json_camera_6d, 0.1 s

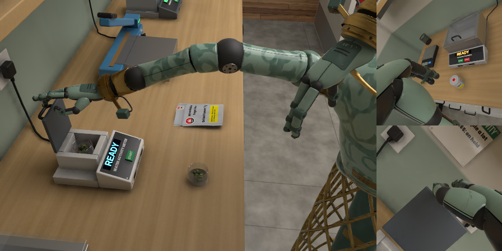R -290 -23 875, -53 65 54, -85 -39 -35, 24, tips 40 71 68, 22 120 81, 3 96 104. L 184 -17 537, 0 76 65, 78 -40 48, 81, tips 13 10 103, 18 -89 104, 3 -89 105. Camera 720, 1 -76 -65
{"right": {"position": [-0.290, -0.023, 0.875], "rotation": [0.020, 0.645, -0.764, -0.848, -0.393, -0.355], "gripper": 0.024, "thumb": [0.040, 0.071, 0.068], "index": [0.022, 0.120, 0.081], "middle": [0.003, 0.096, 0.104]}, "left": {"position": [0.184, -0.017, 0.537], "rotation": [-0.626, -0.507, 0.592, 0.779, -0.404, 0.479], "gripper": 0.081, "thumb": [0.013, 0.010, 0.103], "index": [0.018, -0.089, 0.104], "middle": [0.003, -0.089, 0.105]}}

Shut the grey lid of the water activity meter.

{"right": {"position": [-0.293, -0.015, 0.883], "rotation": [0.021, 0.647, -0.762, -0.844, -0.396, -0.360], "gripper": 0.024, "thumb": [0.040, 0.071, 0.068], "index": [0.022, 0.120, 0.081], "middle": [0.004, 0.096, 0.104]}, "left": {"position": [0.185, -0.017, 0.537], "rotation": [-0.627, -0.508, 0.591, 0.779, -0.403, 0.480], "gripper": 0.081, "thumb": [0.013, 0.010, 0.103], "index": [0.018, -0.089, 0.104], "middle": [0.003, -0.089, 0.105]}}
